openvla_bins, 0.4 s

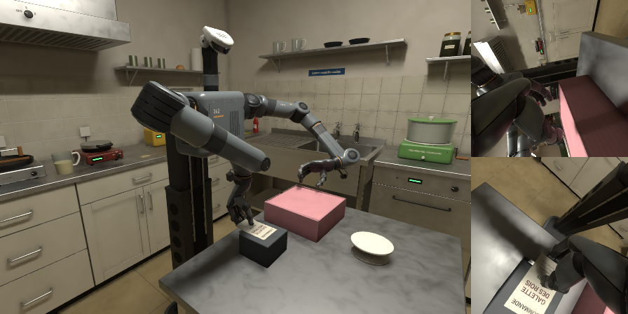R 36 220 819, 45 88 -15, -61 43 66, 22, tips 16 28 124, 25 66 125, 6 67 125, -14 67 121. L 327 109 1078, -58 63 -51, 79 28 -55, 60, tips 17 -9 123, 27 -85 124, 6 -85 124, -16 -85 121. Base. Camera 512, -1 -97 -26

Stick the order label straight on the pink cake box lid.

126 127 129 128 128 128 16 128 133 128 127 121 128 128 123 128 128 123 128 128 128 128 128 128 128 159 128 128 128 128 128 128 128 128 128 128 128 128 128 128 128
